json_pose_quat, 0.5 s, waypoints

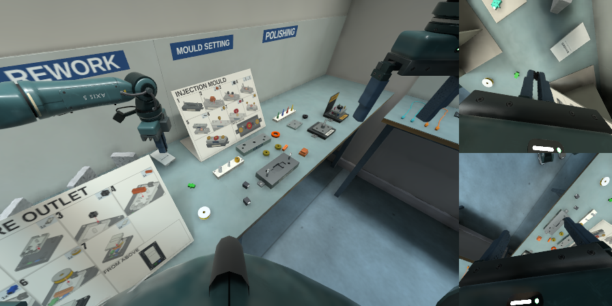R 384 -300 368, 0 0 -100, 0 100 0, 110. L 545 227 146, 0 0 -100, 100 0 0, 10. Base. Head 0 43. Camera 112 0 524, 73 0 -68, 0 -100 0
{"right": {"position": [0.384, -0.300, 0.368], "rotation": [0.000, 0.000, 1.000, 0.001], "gripper": 0.110}, "left": {"position": [0.545, 0.227, 0.146], "rotation": [0.002, 0.708, 0.706, 0.000], "gripper": 0.010}, "base": [0.000, 0.000, 0.000], "head": [-0.001, 0.750]}

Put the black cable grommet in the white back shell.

{"left": {"position": [0.545, 0.227, 0.154], "rotation": [0.002, 0.705, 0.709, 0.000], "gripper": 0.007}}
